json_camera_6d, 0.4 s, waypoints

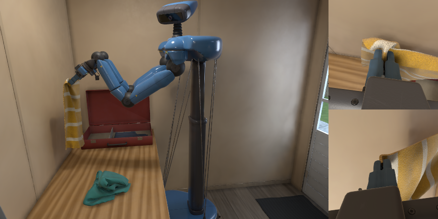R -601 -228 1536, -76 64 9, 64 72 28, 2. L -577 -172 1342, -75 65 9, -12 -27 96, 7. Base. Camera 785, -2 -96 -27
{"right": {"position": [-0.601, -0.228, 1.536], "rotation": [-0.121, -0.269, 0.956, 0.639, 0.715, 0.282], "gripper": 0.002}, "left": {"position": [-0.577, -0.172, 1.342], "rotation": [-0.647, -0.710, -0.277, -0.117, -0.267, 0.957], "gripper": 0.007}, "base": [0.000, 0.000, 0.000]}

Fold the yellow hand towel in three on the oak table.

{"right": {"position": [-0.643, -0.227, 1.532], "rotation": [-0.114, -0.264, 0.958, 0.713, 0.650, 0.264], "gripper": 0.000}, "left": {"position": [-0.619, -0.171, 1.336], "rotation": [-0.714, -0.647, -0.268, -0.115, -0.270, 0.956], "gripper": 0.008}, "base": [0.000, 0.000, 0.000]}
